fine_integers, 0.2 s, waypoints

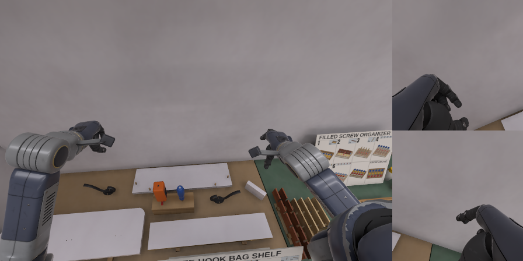R 434 -343 1216, 25 -9 -97, 91 -33 26, 96, tips 15 -12 123, 24 102 126, 6 106 125, -10 40 66, -21 40 59. L 517 211 1287, 26 -1 -97, -97 0 -26, 10, tips 15 -29 125, 16 -64 125, 6 -44 74, -10 -41 66, -21 -39 59. Base. Camera 113 -17 1706, 69 -14 -71, -20 -98 0
43358,-34268,121610,23909,16752,2268,9600,1464,-1182,12299,2371,10162,12561,601,10619,12532,-967,4041,6556,-2138,3952,5917,51672,21104,128713,-20847,20858,-2804,951,1520,-2948,12460,1550,-6444,12539,643,-4355,7408,-958,-4065,6559,-2104,-3925,5922,0,0,0

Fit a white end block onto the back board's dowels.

43334,-34274,121621,23903,16748,2285,9600,1464,-1202,12353,2337,10567,12435,596,10590,12544,-967,4038,6542,-2118,3954,5923,51650,21093,128721,-20845,20851,-2796,963,1589,-2935,12459,1542,-6432,12535,637,-4364,7390,-963,-4042,6476,-2163,-3962,5885,232,94,938
